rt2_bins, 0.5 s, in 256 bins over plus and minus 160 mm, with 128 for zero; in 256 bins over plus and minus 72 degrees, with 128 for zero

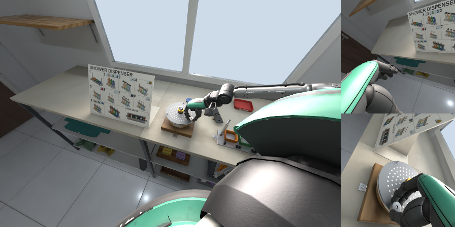R 353 -348 110, 0 -1 -100, 92 38 0, 12, tips 16 34 124, 24 60 125, 6 62 125, -10 43 56, -22 42 51. L 381 197 391, 0 0 -100, -100 0 0, 96, tips 15 12 123, 21 -106 124, 4 -106 125, -13 -107 122, -28 -104 102. Base. Head -32 45. Camera 82 -43 556, 58 -37 -72, -53 -85 2

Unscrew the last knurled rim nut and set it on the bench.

0 128 126 128 128 128 200 255 127 128 129 128 128 128 128 128 128 128 128 128 128 128 128 128 128 128 128 128 128 0 128 128 128 128 128 128 128 128 128 128 128 128 128 128 128 128 128 128 128 128
